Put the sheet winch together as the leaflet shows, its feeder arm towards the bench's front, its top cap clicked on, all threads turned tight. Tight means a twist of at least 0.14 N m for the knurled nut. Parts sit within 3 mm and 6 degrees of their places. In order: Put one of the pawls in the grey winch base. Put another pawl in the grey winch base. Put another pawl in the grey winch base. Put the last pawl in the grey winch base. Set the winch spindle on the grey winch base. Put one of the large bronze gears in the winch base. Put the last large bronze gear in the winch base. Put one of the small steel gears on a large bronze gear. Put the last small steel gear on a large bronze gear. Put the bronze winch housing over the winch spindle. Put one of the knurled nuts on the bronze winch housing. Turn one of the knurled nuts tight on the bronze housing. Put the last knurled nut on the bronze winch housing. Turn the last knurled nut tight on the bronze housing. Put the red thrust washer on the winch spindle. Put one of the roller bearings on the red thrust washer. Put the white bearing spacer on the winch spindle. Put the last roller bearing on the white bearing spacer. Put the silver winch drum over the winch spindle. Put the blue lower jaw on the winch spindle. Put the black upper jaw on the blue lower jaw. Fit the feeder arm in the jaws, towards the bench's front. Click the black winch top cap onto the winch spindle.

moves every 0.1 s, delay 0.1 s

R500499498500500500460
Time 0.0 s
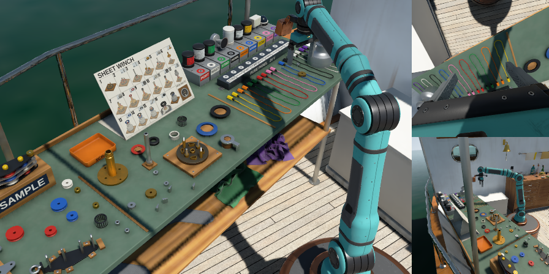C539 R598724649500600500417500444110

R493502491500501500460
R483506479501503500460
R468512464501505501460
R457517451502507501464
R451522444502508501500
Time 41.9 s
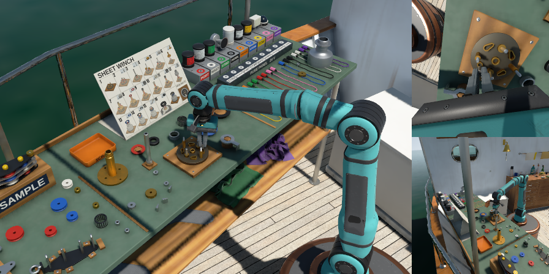C539 R496773571500600500401500516007

hold
hold
hold
R502502499500500500490
R502504500
R502506500
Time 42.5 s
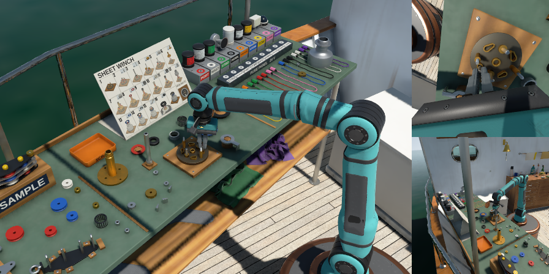C539 R496776571500600500401500516007

R501505500
hold
hold
hold
R501501500
R501503500
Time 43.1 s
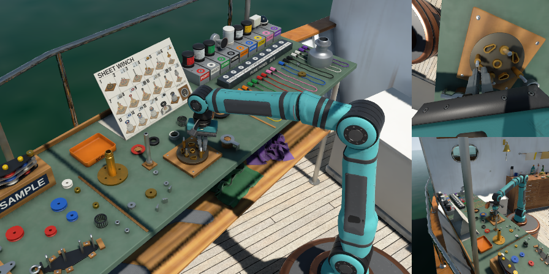C539 R496778571500600500401500516007

R501504500
R501501500500500500510
hold
hold
R502499499
R502497499
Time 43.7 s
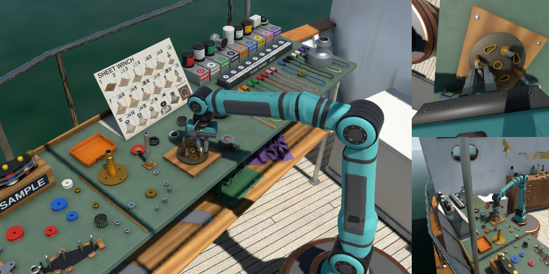C539 R496779571500600500401500516017

R502485499
R500471499500500500507
R496457491500499500500
R490453481500498500500
R482459466500497501500
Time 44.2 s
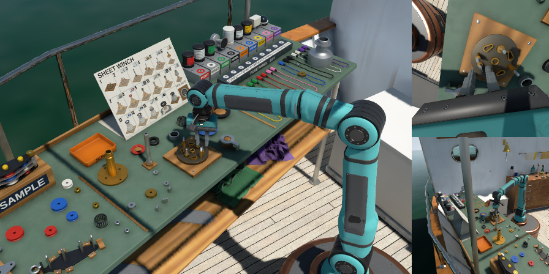C539 R495769570500600500401500516024

R476472456500497501500
R472486448500497500500
R471494445500497500500
R471498444500497500500
R471499444500497500500
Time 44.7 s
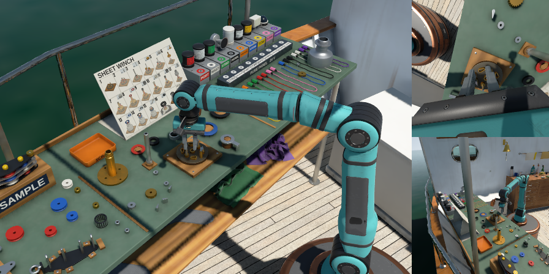C539 R483760549500600500401500511024

R471499445499497500500
R470499445499497501500
R470499445499496501500
R470502444
R471507445500497500500
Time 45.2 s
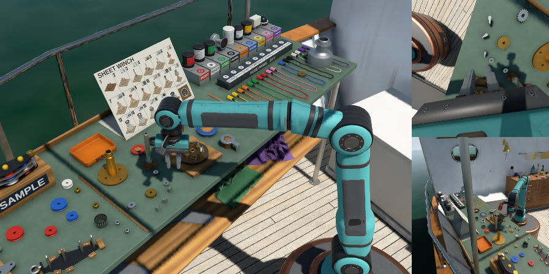C539 R469760525500600500400500506024

R472515448499497500500
R476527455499497500500
R481537463499497501500
R488540476
R494535487500498501500
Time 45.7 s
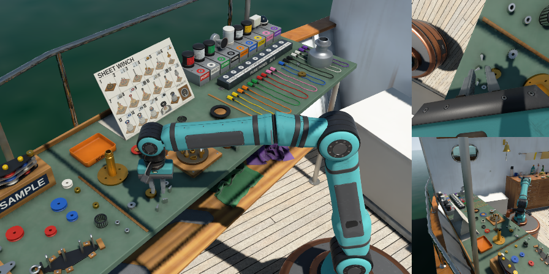C539 R457771505500600500400500502024

R499522495
hold
hold
hold
hold
R500507501500498500500
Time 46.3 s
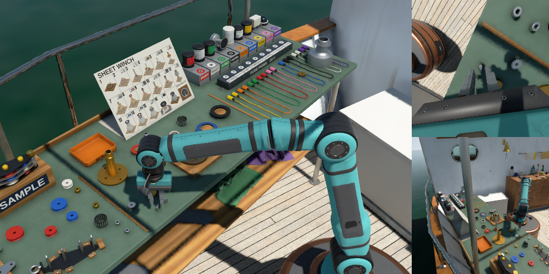C539 R456779503500600500400500500024

R500516501500496500500
R500522501500496500500
R501519500
R502511500
hold
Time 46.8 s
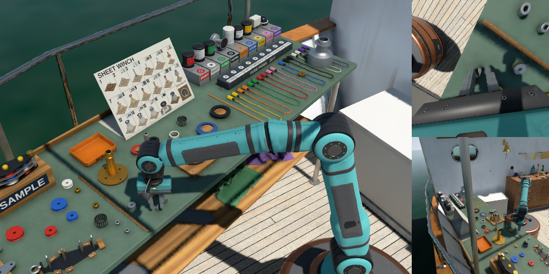C539 R456785503500600500400500497024

hold
R501499500500500500476
hold
hold
hold
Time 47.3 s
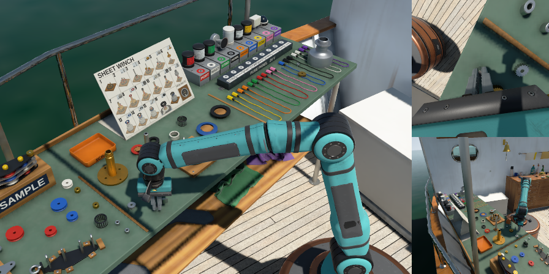C539 R456787503500600500400500497007

hold
hold
R502483502500493500507
R504468505500486500500
R510454515500476500500
R516454526500470500500
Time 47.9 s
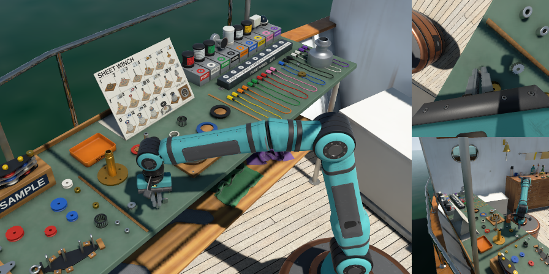C539 R456780504500600500401500486007

R520462537500465500500
R523473543500464500500
R525484546500463500500
R526491547500463500500
R526495548500463500500
